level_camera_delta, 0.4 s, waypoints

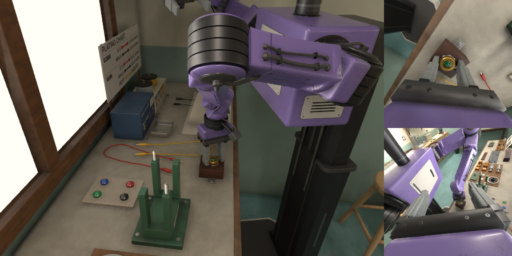R 2 109 884, 45 35 -82, -89 6 -46, 94. L 71 523 690, -1 100 0, -92 -1 -39, 44. Base. Camera 1377, 0 51 86, 100 -1 0

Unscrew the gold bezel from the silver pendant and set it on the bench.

R500500500 L500500500500500500456 B500500500
